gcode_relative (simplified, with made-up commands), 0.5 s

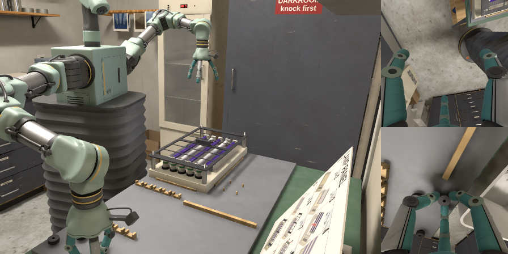R 365 -629 878, 0 0 -100, -32 -95 0, 21, tips 0 -19 147, 16 9 147, -15 9 147. L 393 376 1141, 0 0 -100, 0 -100 0, 142, tips 0 82 147, 71 -41 147, -71 -41 147. Base. Camera 685 -1093 1359, -22 93 -30, 97 23 2

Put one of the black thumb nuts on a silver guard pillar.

T1 G91 G1 X0.2 Y2.1 Z22.2 A0.0 B0.0 C0.0 S5.2
T1 M100 (thumb) 0.0 2.6 -1.4
T1 M100 (index) -3.7 -1.7 -2.0
T1 M100 (middle) 2.1 -1.4 -1.7
